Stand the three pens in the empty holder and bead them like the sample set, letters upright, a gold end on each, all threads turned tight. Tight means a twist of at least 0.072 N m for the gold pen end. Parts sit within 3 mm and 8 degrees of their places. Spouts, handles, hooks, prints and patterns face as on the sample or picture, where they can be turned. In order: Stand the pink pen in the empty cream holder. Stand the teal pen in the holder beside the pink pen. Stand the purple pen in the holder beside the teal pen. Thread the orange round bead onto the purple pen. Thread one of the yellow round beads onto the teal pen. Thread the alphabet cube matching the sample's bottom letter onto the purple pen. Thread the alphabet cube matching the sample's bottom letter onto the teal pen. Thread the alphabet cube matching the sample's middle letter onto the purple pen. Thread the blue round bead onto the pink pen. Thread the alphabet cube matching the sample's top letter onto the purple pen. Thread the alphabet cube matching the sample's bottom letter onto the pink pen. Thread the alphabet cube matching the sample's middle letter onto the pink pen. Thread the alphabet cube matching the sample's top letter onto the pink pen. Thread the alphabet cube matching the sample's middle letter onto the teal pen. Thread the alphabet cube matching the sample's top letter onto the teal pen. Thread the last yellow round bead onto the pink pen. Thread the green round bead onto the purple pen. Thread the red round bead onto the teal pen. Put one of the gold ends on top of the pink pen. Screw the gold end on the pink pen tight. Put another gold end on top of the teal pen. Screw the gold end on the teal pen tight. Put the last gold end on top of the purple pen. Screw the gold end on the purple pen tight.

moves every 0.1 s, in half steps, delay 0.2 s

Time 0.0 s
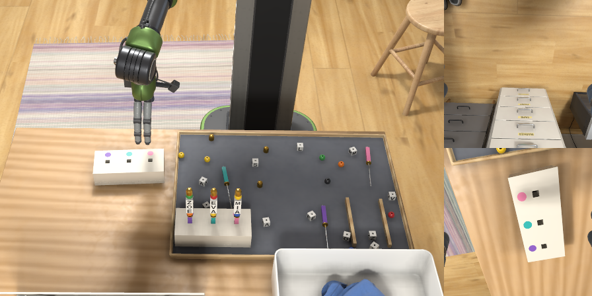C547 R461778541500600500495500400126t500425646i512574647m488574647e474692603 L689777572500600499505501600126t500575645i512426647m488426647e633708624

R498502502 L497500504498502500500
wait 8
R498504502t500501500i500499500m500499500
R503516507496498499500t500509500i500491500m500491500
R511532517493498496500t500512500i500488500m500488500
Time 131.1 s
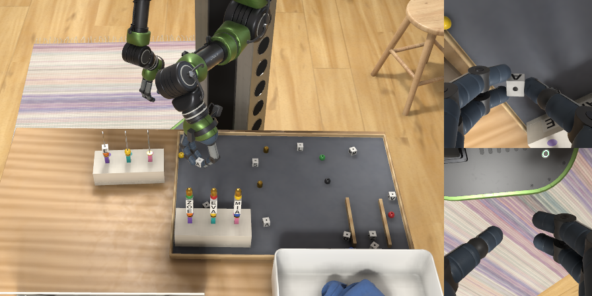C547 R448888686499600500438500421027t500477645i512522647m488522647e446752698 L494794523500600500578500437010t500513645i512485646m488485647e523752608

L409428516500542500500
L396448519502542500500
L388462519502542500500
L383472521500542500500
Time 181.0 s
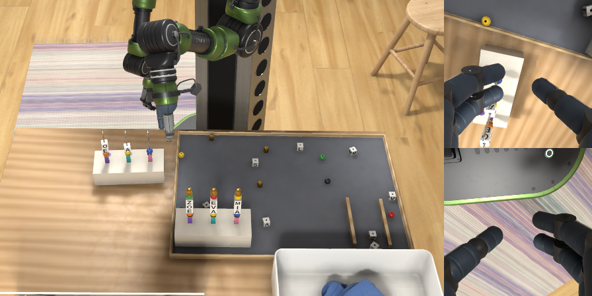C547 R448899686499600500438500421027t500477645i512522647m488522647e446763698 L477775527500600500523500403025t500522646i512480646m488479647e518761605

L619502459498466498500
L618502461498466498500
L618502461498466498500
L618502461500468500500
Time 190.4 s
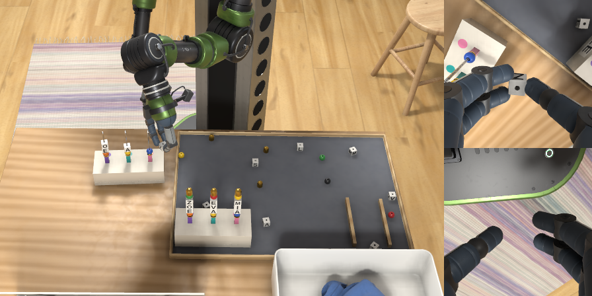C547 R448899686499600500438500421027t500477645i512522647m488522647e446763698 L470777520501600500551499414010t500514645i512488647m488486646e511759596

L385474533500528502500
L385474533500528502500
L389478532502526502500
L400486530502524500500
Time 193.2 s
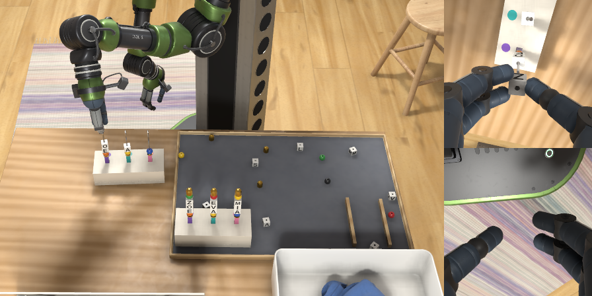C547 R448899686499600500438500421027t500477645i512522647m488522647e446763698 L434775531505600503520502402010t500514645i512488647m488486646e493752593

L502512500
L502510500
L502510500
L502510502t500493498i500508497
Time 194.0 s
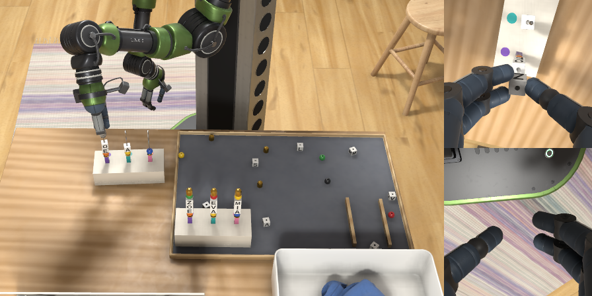C547 R448899686499600500438500421027t500477645i512522647m488522647e446763698 L434778531506600504521503402010t500514645i512488647m488486646e493752594

L502512500
L502524500
L502532500
L502532500
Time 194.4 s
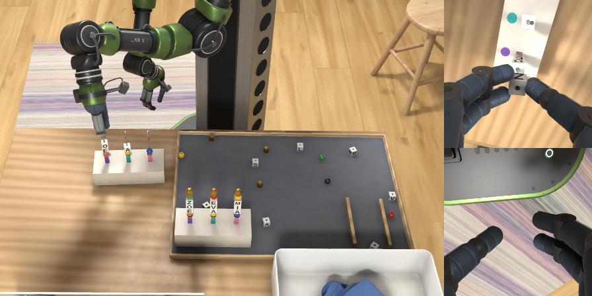C547 R448899686499600500438500421027t500477645i512522647m488522647e446763698 L434778531506600504521503402010t500514645i512488647m488486646e493752594

L504530503
L502524500500500500500t500495498i500506498m500504499
L502514500t500498499i500502499m500501499
Lt500501500i500499500m500499500
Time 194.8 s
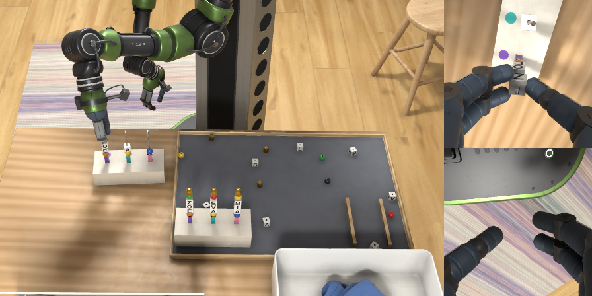C547 R448899686499600500438500421027t500477645i512522647m488522647e446763698 L434784531506600504521503402010t500514645i512488647m488486646e495753595

Lt500502500i500498500m500498500
L502502502t500503500i500497500m500497500
Lt500504500i500496500m500495500
Lt500505500i500494500
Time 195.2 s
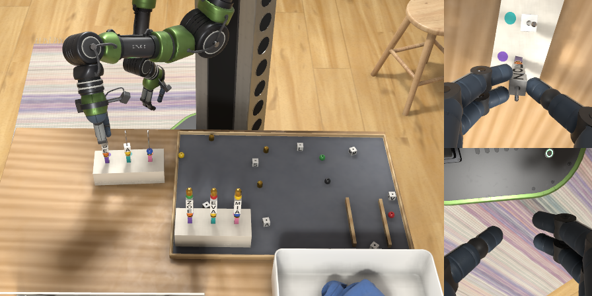C547 R448899686499600500438500421027t500477645i512522647m488522647e446763698 L434785531506600504521503402013t500516645i512486647m488485646e495753595

hold
hold
hold
hold
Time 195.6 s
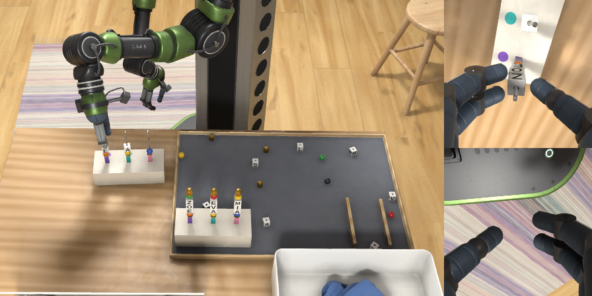C547 R448899686499600500438500421027t500477645i512522647m488522647e446763698 L434786531506600504521503402023t500521645i512481647m488480646e495753595

hold
L502490500
L502476500
L502458500
L506448499
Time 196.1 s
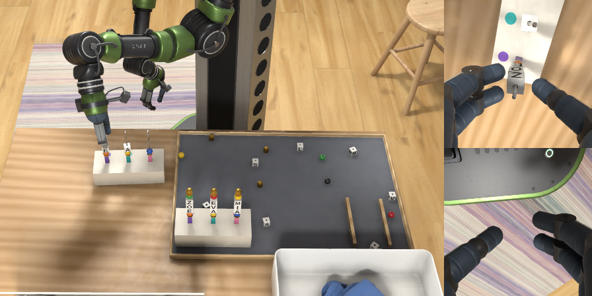C547 R448899686499600500438500421027t500477645i512522647m488522647e446763698 L434785531506600504521503402025t500522645i512480647m488480646e495753595

L526452491
L553466480
L584480471
L606488463500498502500
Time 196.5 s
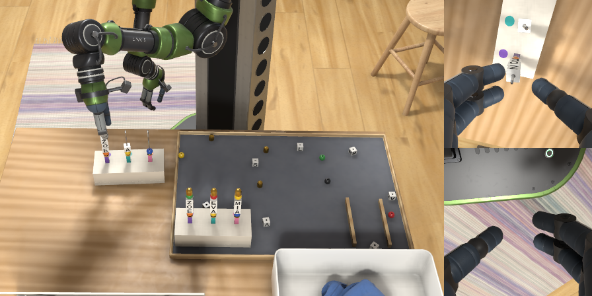C547 R448899686499600500438500421027t500477645i512522647m488522647e446763698 L437776530506600504521503402025t500522645i512480647m488480646e494752593

L614492461
L617494459
L615494459498500500500
L615492459498500502500
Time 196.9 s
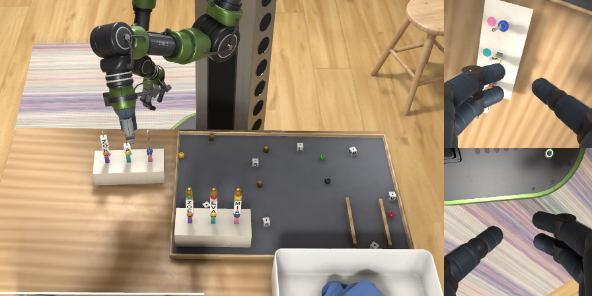C547 R448899686499600500438500421027t500477645i512522647m488522647e446763698 L455773523505600504521503402025t500522645i512480647m488480646e502755593

L615492459
L617492459
L617494459498498500500
L615494459498498502500
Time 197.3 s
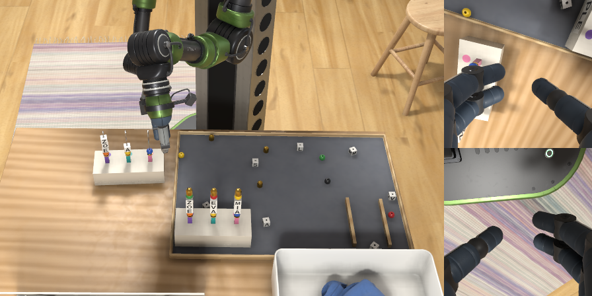C547 R448899686499600500438500421027t500477645i512522647m488522647e446763698 L476772515504600503521502402025t500522645i512480647m488480646e511758594

L615494459
L615492459
L615492459498500500500
L615496459
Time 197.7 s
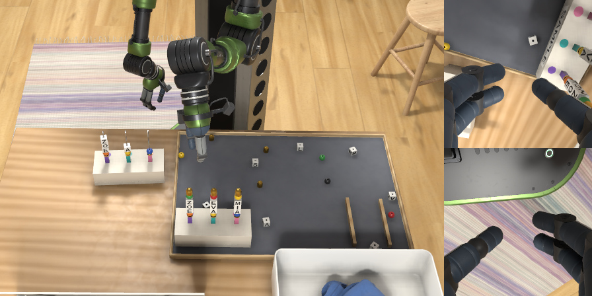C547 R448899686499600500438500421027t500477645i512522647m488522647e446763698 L496770507502600503522502402025t500522645i512480647m488480646e518758592

L614506461498500502500
L612520462
L603542464498498502500
L592564468
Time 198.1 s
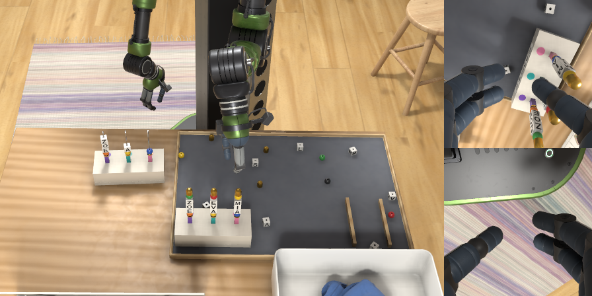C547 R448899686499600500438500421027t500477645i512522647m488522647e446763698 L517770499502600502522502402025t500522645i512480647m488480646e524758589

L572588476
L552602484498500502500
L530610492
L515606497
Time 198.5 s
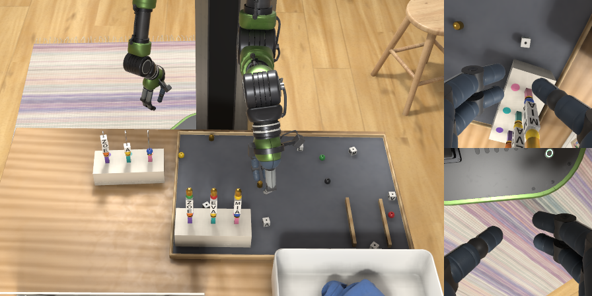C547 R448899686499600500438500421027t500477645i512522647m488522647e446763698 L533783493501600502523502403025t500522645i512480647m488480646e529758589

L506586499
L502560502
L500532502
L500514502
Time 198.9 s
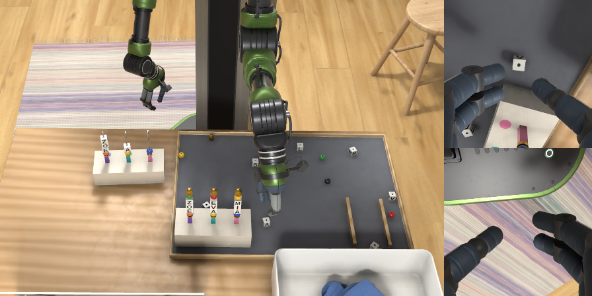C547 R448899686499600500438500421027t500477645i512522647m488522647e446763698 L536800492500600501523501403025t500522645i512480647m488480646e530759593

L500504502498500500500
hold
hold
hold
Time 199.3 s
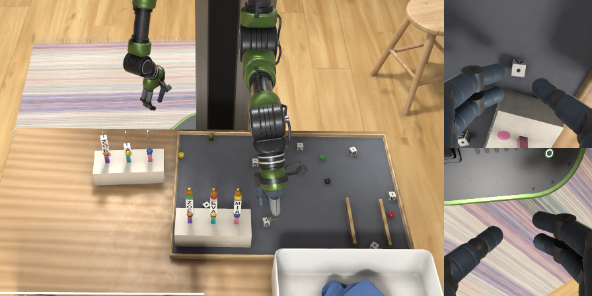C547 R448899686499600500438500421027t500477645i512522647m488522647e446763698 L536803492500600501523501403025t500522645i512480647m488480646e530760594

hold
hold
L499500504
hold
hold
L500500502
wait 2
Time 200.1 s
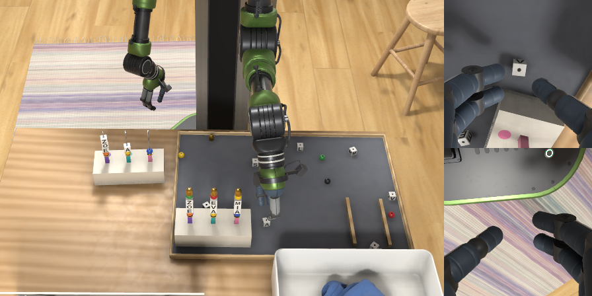C547 R448899686499600500438500421027t500477645i512522647m488522647e446763698 L536803492500600501523500403025t500522645i512480647m488480646e530760594

L500514500
L500528500
L498542500498500502500
L498550500
L500546500
L500538502
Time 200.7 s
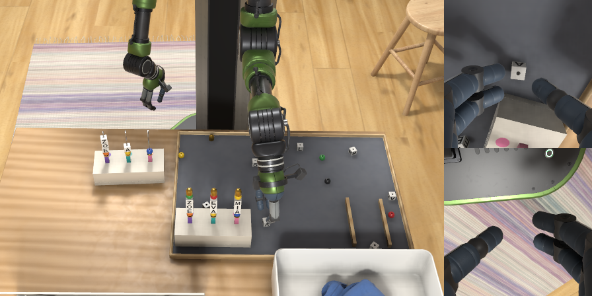C547 R448899686499600500438500421027t500477645i512522647m488522647e446763698 L536807491500600500523500403025t500522645i512480647m488480646e530760594

L500522502
hold
hold
Lt500496500i500505500m500503501
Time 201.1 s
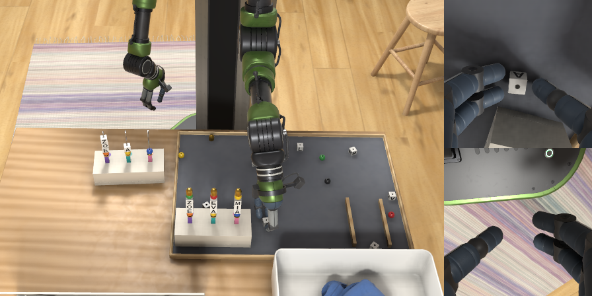C547 R448899686499600500438500421027t500477645i512522647m488522647e446763698 L535814491500600500523500403025t500522645i512480647m488480646e530760595

Lt500495500m500504501
Lt500495500i500505500m500504500
Lt500495500i500506500m500506500
Lt500495500i500505500m500506500
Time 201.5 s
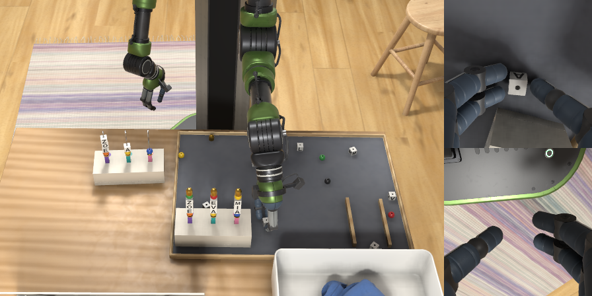C547 R448899686499600500438500421027t500477645i512522647m488522647e446763698 L535814491500600500523500403020t500519645i512483647m488482647e530760595

Lt500495500i500506500
Lt500501500i500500499
Lt500496498i500504498m500503498
Lt500493496i500506497m500505497
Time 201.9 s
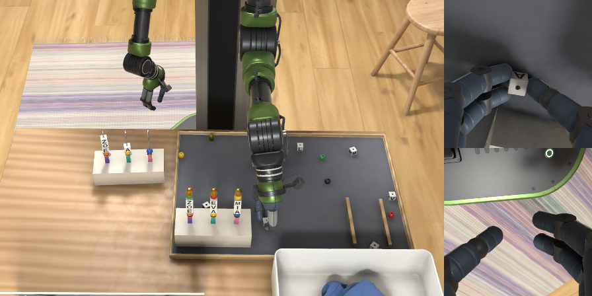C547 R448899686499600500438500421027t500477645i512522647m488522647e446763698 L535814491500600500523500403012t500515646i512486648m488486647e530760595

Lt500491497i500507498
Lm500503499
Lt500494498i500508497
Li500509497
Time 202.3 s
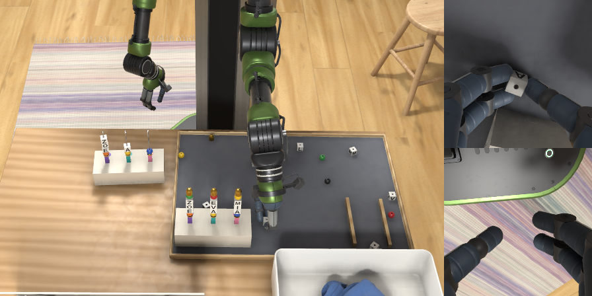C547 R448899686499600500438500421027t500477645i512522647m488522647e446763698 L535814491500600500523500403008t500513644i512487647m488490645e530760595

hold
hold
L502484502t500494498
L502464502i500510496
L500432502500496500500m500502499
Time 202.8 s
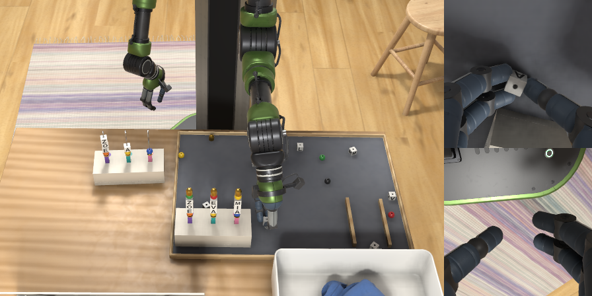C547 R448899686499600500438500421027t500477645i512522647m488522647e446763698 L535814491500600500523500403007t500513645i512486647m488491645e530760595

L500404502500494500500
L500384502500492500500
L497376504500492500500
L479380512502492500500
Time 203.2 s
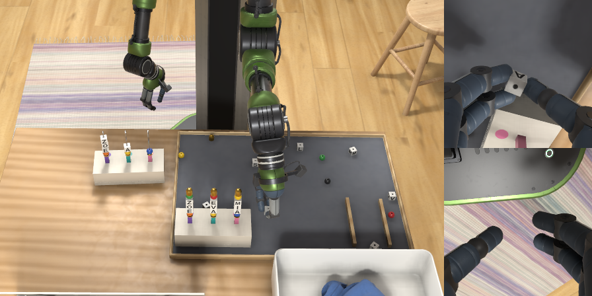C547 R448899686499600500438500421027t500477645i512522647m488522647e446763698 L535801491500600499525500403007t500513645i512487647m488491645e530760594

L456392524502490500500
L427422538502490500500
L406450550500490498500
L392474559500492498500
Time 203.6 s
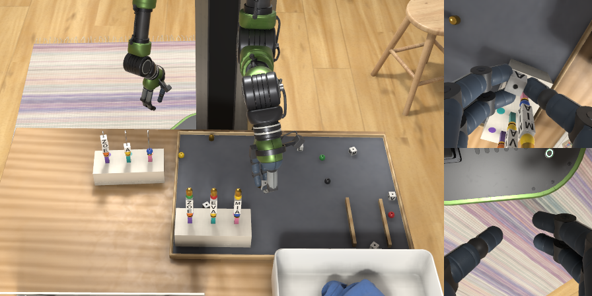C547 R448899686499600500438500421027t500477645i512522647m488522647e446763698 L531780494500600500531500405007t500513645i512487647m488491645e529759590

L387482560500492500500
L387486560502492500500
L387486560502490500500
L387488560502490500500m500501500
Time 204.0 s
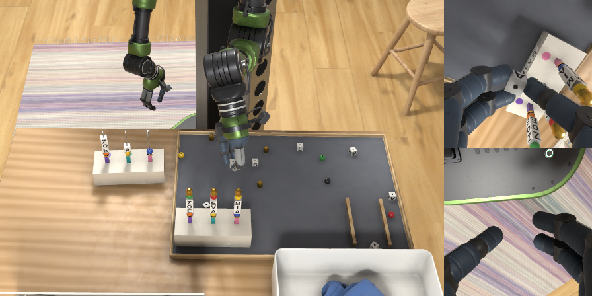C547 R448899686499600500438500421027t500477645i512522647m488522647e446763698 L511774504500600499536499407007t500513645i512487647m488491645e524760594

L385488560500492502500
L387488560500492502500
L387486560502492500500
L387486560502490500500
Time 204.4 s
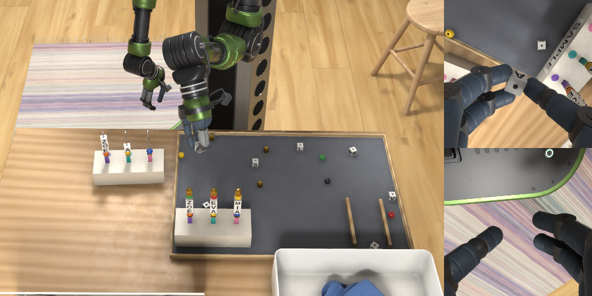C547 R448899686499600500438500421027t500477645i512522647m488522647e446763698 L491772515501600499541499409007t500513645i512487647m488491645e519760597

L387486560502492500500
L392490557500492500500
L401494553500492502500
L433514537502494502500
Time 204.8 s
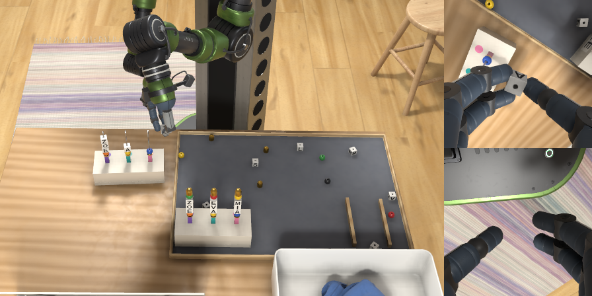C547 R448899686499600500438500421027t500477645i512522647m488522647e446763698 L470769526501600500546500411007t500513645i512487647m488491645e511759597

L467528520502496502500
L492528507
hold
hold
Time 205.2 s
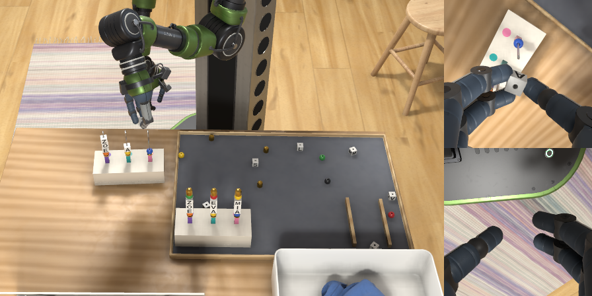C547 R448899686499600500438500421027t500477645i512522647m488522647e446763698 L459771532500600500549500413007t500513645i512487647m488491645e506758598

hold
L502502500
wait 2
L504502501
hold
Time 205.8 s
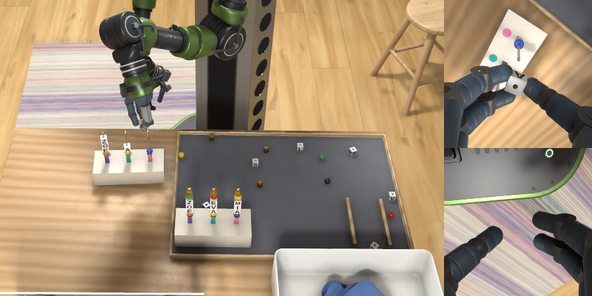C547 R448899686499600500438500421027t500477645i512522647m488522647e446763698 L459772532500600500549500413007t500513645i512487647m488491645e506758598

hold
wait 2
L504504503
L507508504502500500500i500511495m500500501
L509510504
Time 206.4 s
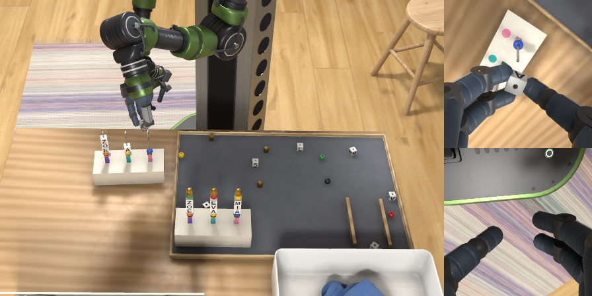C547 R448899686499600500438500421027t500477645i512522647m488522647e446763698 L459773532500600500549500413007t500513645i512487647m488491645e507758598

L509510504
L509510506502500498500
L507510506
L507510504
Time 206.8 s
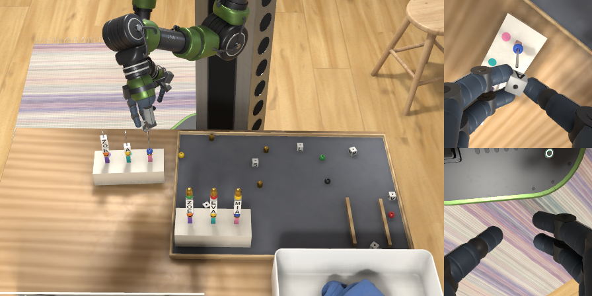C547 R448899686499600500438500421027t500477645i512522647m488522647e446763698 L460774532500600501549501413007t500513645i512487646m488491646e508758599

L507510504502500500500
L505510503
L504510503
L502510500
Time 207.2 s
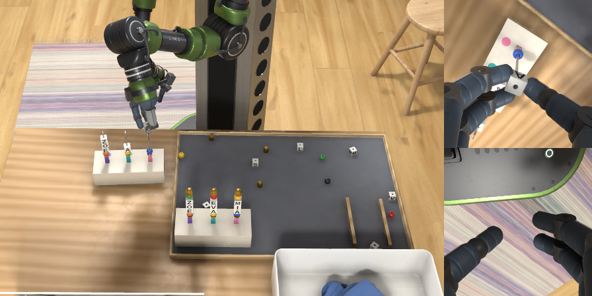C547 R448899686499600500438500421027t500477645i512522647m488522647e446763698 L461776533500600503549502413007t500513645i512487646m488491646e509759600

L502510500i500510496m500501499
L502510502
L502510502
hold
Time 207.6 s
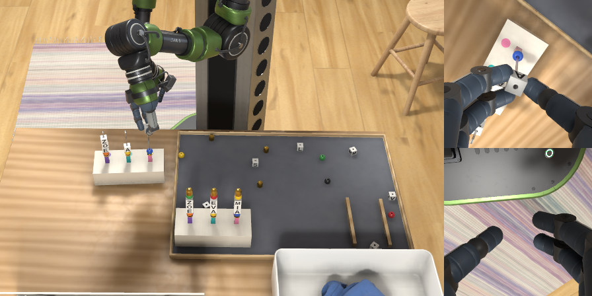C547 R448899686499600500438500421027t500477645i512522647m488522647e446763698 L462777533500600503549502413007t500513645i512487646m488491646e509759600

hold
hold
L502516502
L502532502
L502548502
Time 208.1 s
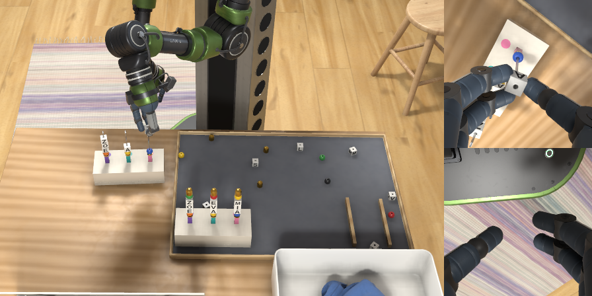C547 R448899686499600500438500421027t500477645i512522647m488522647e446763698 L462778533500600503549502413007t500513645i512487646m488491646e510759600

L502556500
L500556500
L502550500
L502540502
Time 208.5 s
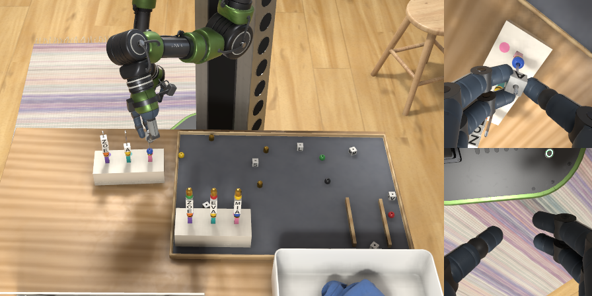C547 R448899686499600500438500421027t500477645i512522647m488522647e446763698 L462785533500600503549502413007t500513645i512487646m488491646e511760602

L502528502t500495498i500508497
L502516502t500498499i500503499
Lt500501500i500499500m500499500
Lt500502500i500498500m500497500
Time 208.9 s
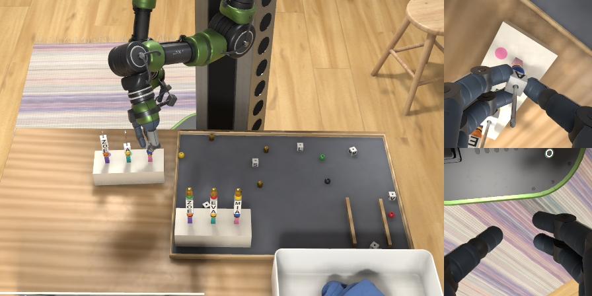C547 R448899686499600500438500421027t500477645i512522647m488522647e446763698 L462793533500600503549502413007t500513645i512487646m488491646e513760604

L500502500t500503500i500497500m500496500
Lt500504500i500496500m500495500
Lt500506500i500494500m500492501
Li500496500m500493501
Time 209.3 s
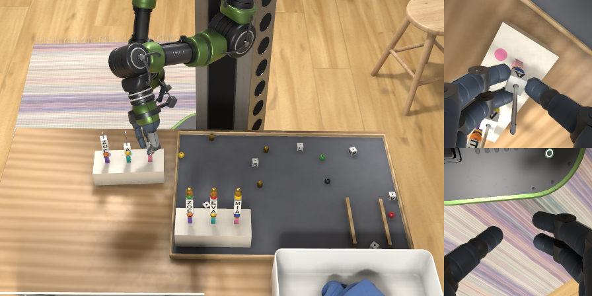C547 R448899686499600500438500421027t500477645i512522647m488522647e446763698 L462794533500600503549502413011t500515645i512484647m488489646e513761604

Lm500494501
hold
hold
hold
